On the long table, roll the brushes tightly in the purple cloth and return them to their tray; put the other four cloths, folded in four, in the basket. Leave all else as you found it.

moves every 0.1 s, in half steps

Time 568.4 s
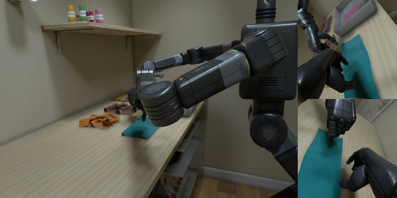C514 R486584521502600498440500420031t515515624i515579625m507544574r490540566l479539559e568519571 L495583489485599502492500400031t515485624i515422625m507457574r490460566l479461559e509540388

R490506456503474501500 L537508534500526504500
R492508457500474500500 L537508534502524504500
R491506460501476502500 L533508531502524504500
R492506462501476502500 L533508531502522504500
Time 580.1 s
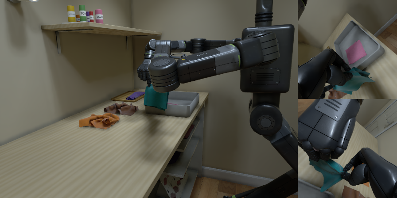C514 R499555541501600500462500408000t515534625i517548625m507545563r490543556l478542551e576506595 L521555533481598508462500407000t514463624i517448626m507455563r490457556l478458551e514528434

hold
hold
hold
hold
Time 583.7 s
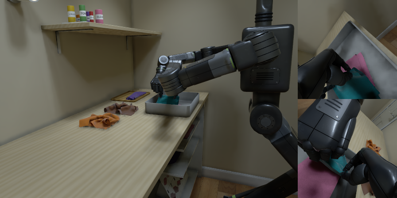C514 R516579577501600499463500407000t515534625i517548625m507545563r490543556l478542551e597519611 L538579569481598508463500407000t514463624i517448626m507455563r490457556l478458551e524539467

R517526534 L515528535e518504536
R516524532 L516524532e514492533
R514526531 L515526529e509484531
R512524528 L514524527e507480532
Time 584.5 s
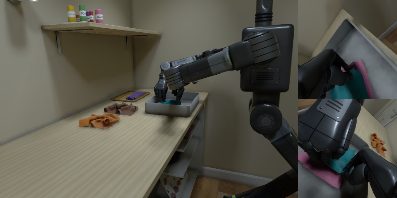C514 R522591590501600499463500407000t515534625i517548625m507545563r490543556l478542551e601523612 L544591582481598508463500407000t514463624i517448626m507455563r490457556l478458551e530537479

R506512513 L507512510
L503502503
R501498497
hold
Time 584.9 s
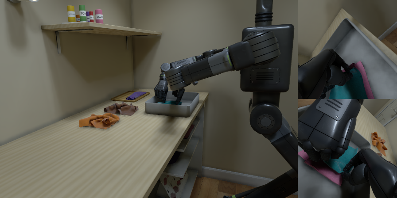C514 R522592592501600499463500407000t515534625i517548625m507545563r490543556l478542551e601524612 L544592583481598508463500407000t514463624i517448626m507455563r490457556l478458551e531537481

hold
hold
R503498501i505473485 L503500501
R503498503t502520492i503484492m500500502r500499502l500499501 L503500503t503482492i503518491m500501502r500501502l500501501
R505500507t500501498i499510501m500499507r500498507l501497503 L505500507t502502499i500496499m500501506r500502506l500501503
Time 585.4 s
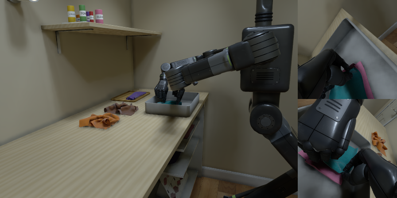C514 R522592592501600499463500407000t515535624i517549625m507545564r490542557l478541552e601524612 L544592584481598508463500407000t514463624i518447626m507456564r490458557l478459552e532538481

R507500510t500487500i498523502m500500508r500498506l501498507 L507500510t501516500i498480500m500503509l501503506
R507500512t500483500i498525500 L507498512t501520501i497477500m500501508l501502507
R508498514i499519500m499500505r500500502l500500504 L508498514t500516501m500500503r500500502
R508496514t500494500i499510499r500500502 L508498514t500506500i499494499m500499502r500500502
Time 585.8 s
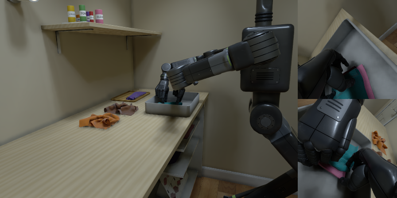C514 R524593595501600499463500407025t515519624i515574625m506544573r490540563l479539558e602524613 L546593587481598508463500407025t515481624i515425626m507457572r490459563l479461559e533538484

R506496515i500503500m500500502r500500502l500500502 L509496516m500499502r500500502
R507496517i500499500m500500501r500500502 L509496516i500501500r500500502
R511494519r500500502 L510494518r500500502
R511488519 L510488518r500500502
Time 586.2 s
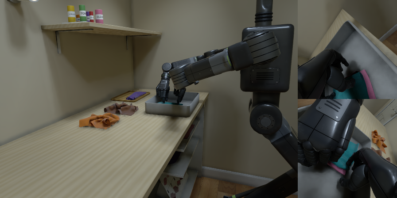C514 R525592599501600499463500407025t515519624i515575625m506544574r490540566l478539560e604524613 L547592591481598508463500407025t515481624i515426625m507456574r490460565l479461559e536537488

R509478516 L507478517
R505462511 L507462510
R503446503 L503446503
R499426492e506466508 L499426494
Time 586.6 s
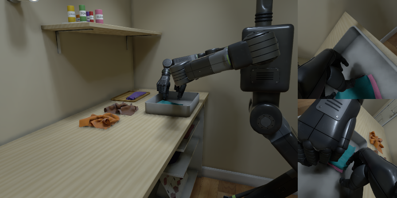C514 R526584601501600499463500407025t515519624i515575625m506544574r490540566l479539560e605522615 L548584593481598508463500407025t515481624i515426625m507456574r490460566l479461559e537534490

R495418483e501462506 L495420485e473448494
R495444485 L495442485e479456496
R500476491
hold
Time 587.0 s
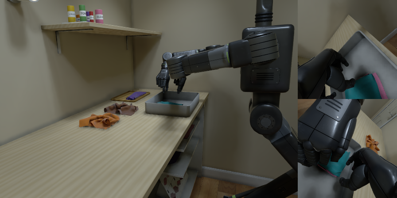C514 R526575599502600500463500407025t515519624i515575625m506544574r490540566l479539560e606517616 L547575591481598508463501407025t515481624i515426625m507456574r490460566l479461559e533527489

hold
hold
hold
R500496496
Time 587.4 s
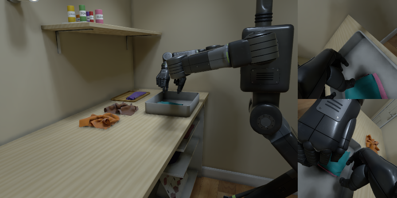C514 R526575600501600499463500407025t515519624i515575625m506544574r490540566l479539560e606517616 L547575591481598508463500407025t515481624i515426625m507456574r490460566l479461559e533527489

R499496494 L502496495
hold
L500496496
hold
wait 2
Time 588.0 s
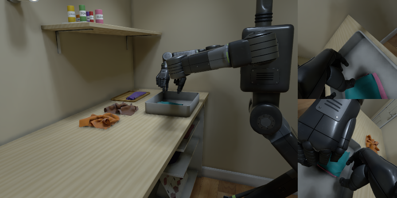C514 R525575599501600499463500407025t515519624i515575625m506544574r490540566l479539560e606517616 L547575591481598508463500407025t515481624i515426625m507456574r490460566l479461559e533527488

R493488503500508500500 L488488477499496498500t500498500i501503500
R485480511500516500500t500507499i500493499m500500499r500500499l500500499 L473480457499490498500t500493499i501507499m500500498r500500498l500499499
R481476512500522500500t500502500i500498500m500499500r500500501 L463474444498486496500t500498500i500502500m499500500r500501500l500499500
R483478512500522500500t500505499i500495499r500499500 L464474442498486496500t499501500i499498500r500500501e463482451
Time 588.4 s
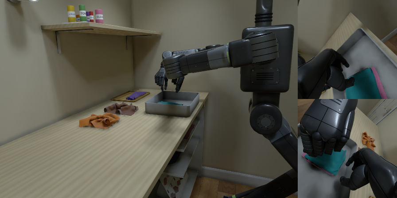C514 R523572601502600499454500411019t515523624i515571625m506544574r490540566l478539559e606516616 L543572584482598507468500405019t515477624i516430625m506456573r490460565l479461559e528526482

R483482512500524500500t501513497i501487497m500500497r500500498l501500498 L462476442498484494500m500500501r500500501l500500501e465478450
R484484509500524500500t500501500i500498500m500501500r500501500l501500500 L458478444498480494500e468478451
R483488507500526500500t500496501i500504501r500500501 L453482446499476494500t500501500
R485488506500526500500i499508502m500500502 L450486450499474494500
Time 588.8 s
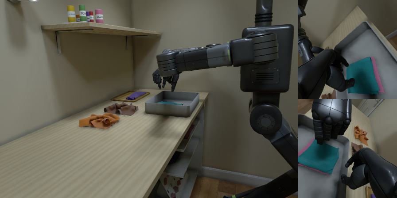C514 R519569604502600498440500420015t515526623i516568625m506544573r490540566l479539559e606514616 L534568573485599503481501402023t515480624i515427625m506456574r490460566l478461560e521522471

R485490505499528498500 L447488453501470493500
R482492503497530499500 L449490457501470493500
R482494503497532499500 L449494459499468494500
R483494505500532500500e505488502 L448496461499468494500
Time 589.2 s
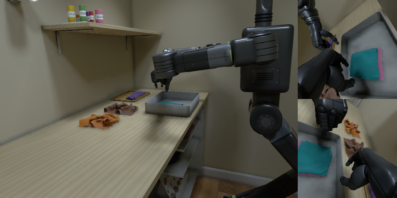C514 R515568605502600497424500435020t515523624i515571626m506543574r490540566l479539559e607514616 L524566564489599501503501400023t515480624i515427625m506456574r490460566l478461560e517522462

R482494503500532500500e503486501 L447496464501466493500
R481494502498534501500e501488502 L445498465501464493500
R480498500497534499500 L444500467501464493500
R478498501497534499500 L443504470501464493500
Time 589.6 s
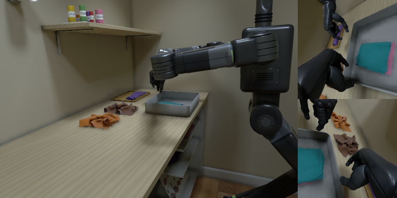C514 R512568606502600495413499451020t515523624i515571626m506543574r490540566l479539559e607511617 L514566559494600500524502403023t515480624i515427625m506456574r490460566l478461560e515523456

R475500498497534499500 L440504472501464493500
R475502498500536500500 L441508475502464495500
R474502496500534500500 L443510479504464494500e499502492
R473502494498534501500 L443514483504464494500
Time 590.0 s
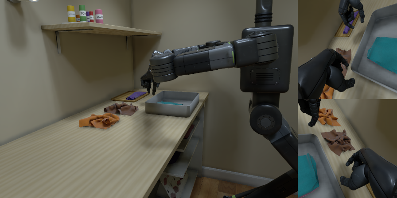C514 R506569606501600494403500477020t515523624i515571626m506543574r490540566l479539559e605509616 L501568553499600501551501414023t515480624i515427625m506456574r490460566l478461560e515524452

R474506491497534499500 L442514488503464497500
R474508491498534501500 L442518492503466497500
R472508490498532501500 L446518497503468497500
R473508488498530501500e472486486 L447520499503468497500
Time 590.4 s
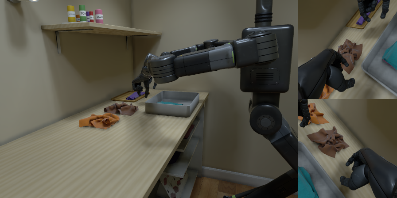C514 R500571605499600491400499500020t515523624i515571626m506543574r490540566l479539559e601508614 L489572552503600503570500429023t515480624i515427625m506456574r490460566l478461560e515525454

R474508490500528500500 L450520500503470497500
R474508490500528500500 L451520502504472498500
R476510489500526500500 L453520503504472498500
R476508491498526501500 L456520504504474498500
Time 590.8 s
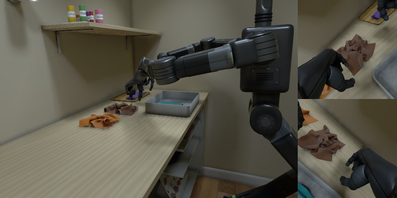C514 R494573603498600491402500520020t515523624i515571626m506543574r490540566l479539559e595506611 L478577553504600506583500445023t515480624i515427625m506456574r490460566l478461560e517527459

R478508490498524501500 L458518503504476498500
R480508489500524500500 L460518502504476498500
R480508489500522500500 L460516502504476498500
R481506491500520500500 L466514502504478498500
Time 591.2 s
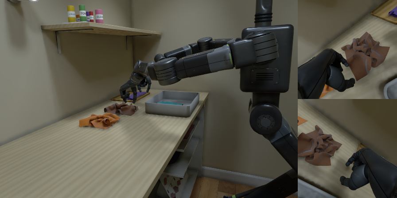C514 R490575601496599491407500536020t515523624i515571626m506543574r490540566l479539559e590506608 L470581554505600509592499460023t515480624i515427625m506456574r490460566l478461560e520529465

R489504494500514500500 L478508501502486499500
hold
hold
hold
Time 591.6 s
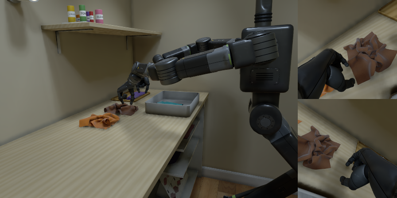C514 R488576601496599491409500541020t515523624i515571626m506543574r490540566l479539559e588506606 L467583554505599510594499466023t515480624i515427625m506456574r490460566l478461560e521529468

hold
L501514497i500499500
L501532497e507508510
L502544499
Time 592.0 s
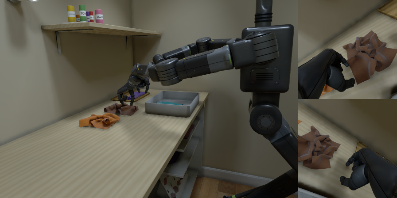C514 R488576601496599491409500541020t515523624i515571626m506543574r490540566l479539559e588506606 L467586554505599510594499465024t515480624i515426625m506456574r490460566l478461560e521530469

L502540499
L504540498
L503538497
L501532497
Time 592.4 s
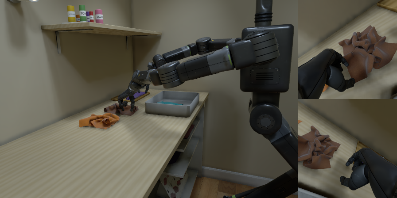C514 R488576601496599491409500541020t515523624i515571626m506543574r490540566l479539559e588506606 L467594555505599510594499465024t515480624i515426625m506456574r490460566l478461560e524533471

L501526497
L501516497
L503512497
L503506497
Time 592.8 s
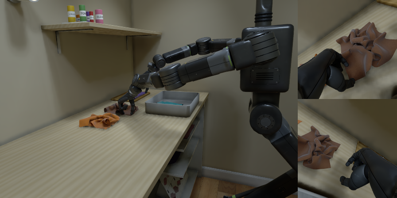C514 R488576601496599491409500541020t515523624i515571626m506543574r490540566l479539559e588506606 L467598555504599510594500465024t515480624i515426625m506456574r490460566l478461560e525535472

L503506497
hold
hold
Lt500496500i500504500
hold
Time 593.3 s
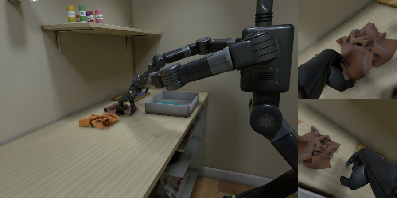C514 R488576601496599491409500541020t515523624i515571626m506543574r490540566l479539559e588506606 L467598555504599510594500465023t515479624i515427625m506456574r490460566l478461560e525535472

hold
Lt500496500i500504500
hold
Lt500497500i500504500
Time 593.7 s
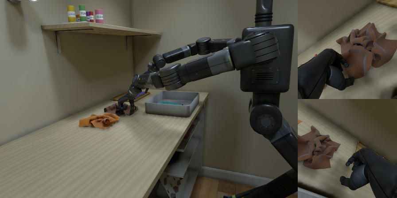C514 R488576601496599491409500541020t515523624i515571626m506543574r490540566l479539559e588506606 L466598555504599510594500465017t515475624i514429625m506456574r490460566l478461560e525535472

Lt500497500i500505500
Lt500497500
Lt500497500i501505500
Lt500497500i501505500
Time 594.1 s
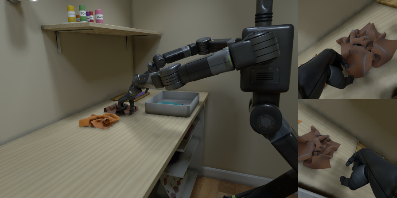C514 R488576601496599491409500541020t515523624i515571626m506543574r490540566l479539559e588506606 L466598555504599510594500465012t515471624i515432625m506456574r490460566l478461560e525535472

Lt500497500i501505500
Lt500497500i500505500
Lt500497500i500505500
Lt500497500i500505500
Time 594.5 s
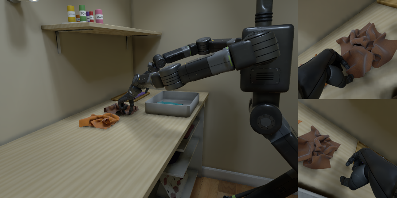C514 R488576601496599491409500541020t515523624i515571626m506543574r490540566l479539559e588506606 L466598555504599510594500465007t515468624i515436626m506456574r490460566l478461560e525535472

Lt500497500i501506500
Lt500496500i501506500
Li501505500
Lt500496500i501506500
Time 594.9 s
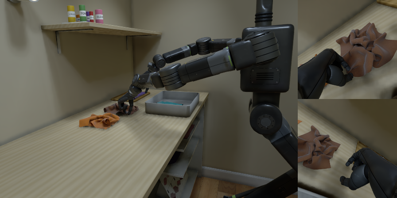C514 R488576601496599491409500541020t515523624i515571626m506543574r490540566l479539559e588506606 L466598555504599510594500465000t515464624i516442626m506456574r490460566l478461560e525535472

Lt500496500i501506500
Lt500495500i500502499
Lt500495500
Lt500493500
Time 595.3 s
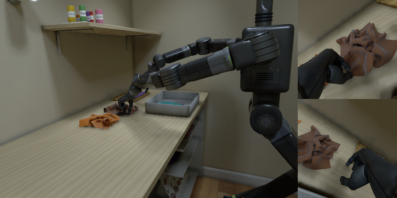C514 R488576601496599491409500541020t515523624i515571626m506543574r490540566l479539559e588506606 L467598555504599510594500465000t515462625i516443626m506456574r490460566l478461560e525535472

Lt500492499
Lt501488496i502511497m500500499r500500499l500500499
Lt502478490i504521491m500500497r500500497l500500497
Lt503471485i505529486l501500497
Lm500500497r500500497
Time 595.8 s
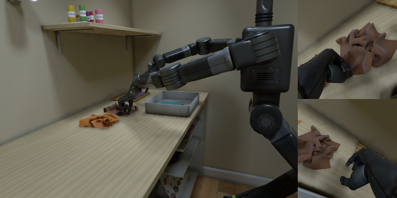C514 R488576601496599491409500541020t515523624i515571626m506543574r490540566l479539559e588506606 L467598555504599510594500465000t516458625i516445625m506456572r490460564l479461557e525535472

Lm500500497r500500497l501499498
Lm500500497l501500498
Li505528486m500500497r500500497l500500498
Lm500500497r500500497l500500498
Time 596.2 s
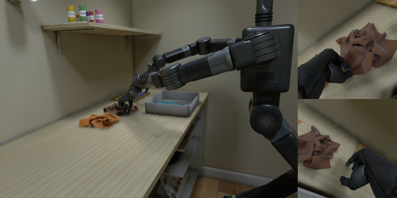C514 R488576601496599491409500541020t515523624i515571626m506543574r490540566l479539559e588506606 L467598555504599510594500465000t516459625i517445626m506456568r490460561l479460555e525535472

Lm500500497l500500498
Lm500500497r500499497l500499498
L503506492m500500497l500499498
L504496485m500499498
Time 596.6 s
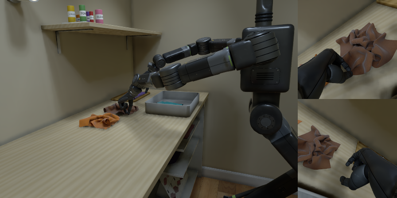C514 R488576601496599491409500541020t515523624i515571626m506543574r490540566l479539559e588506606 L467598555504599510594500465000t516459625i516445626m507456565r490459558l479460552e525535472

L504486474r499499499l500499499
L506476463m500499499
L507472456r500498499
L510476448
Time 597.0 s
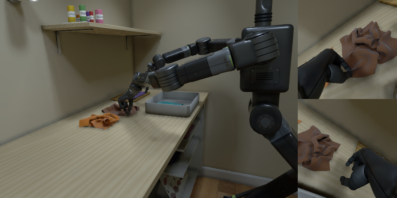C514 R488576601496599491409500541020t515523624i515571626m506543574r490540566l479539559e588506606 L468595549504599510594499465000t516459625i516445626m507455563r490458556l478458551e521535463

L511482445e479494437
L511488445
L508488448
L508492453
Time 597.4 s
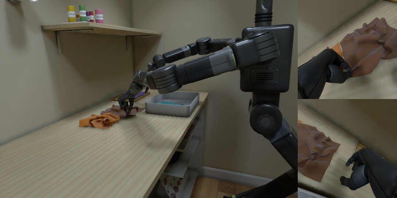C514 R488576601496599491409500541020t515523624i515571626m506543574r490540566l479539559e588506606 L469592540504599510594500465000t516459625i516445626m507455563r490457556l478458551e517534450

L507492462
L507496475
hold
L501498497
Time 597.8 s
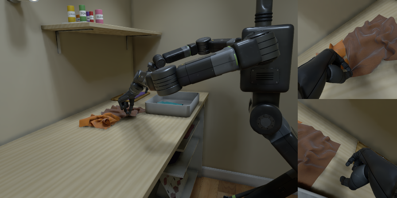C514 R488576601496599491409500541020t515523624i515571626m506543574r490540566l479539559e588506606 L470591533504599510594499466000t516459625i516445626m507455563r490457556l478458551e517534444

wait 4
L502498499
hold
hold
hold
